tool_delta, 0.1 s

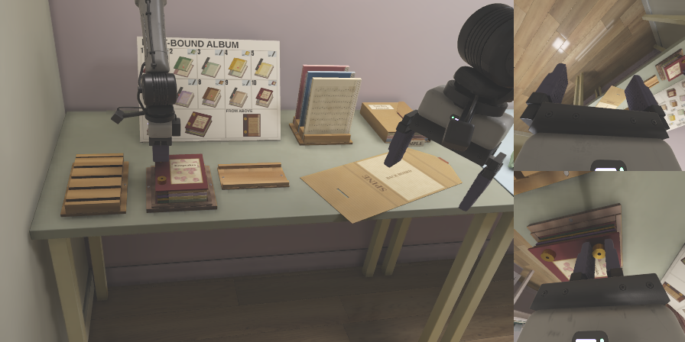R -184 613 987, 0 100 0, -17 0 99, 20. L 251 304 488, -17 99 -2, -76 -12 64, 94. Base. Camera 693, 5 54 84, 100 -9 0

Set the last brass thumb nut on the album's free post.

R500500501500500448496 L500500500
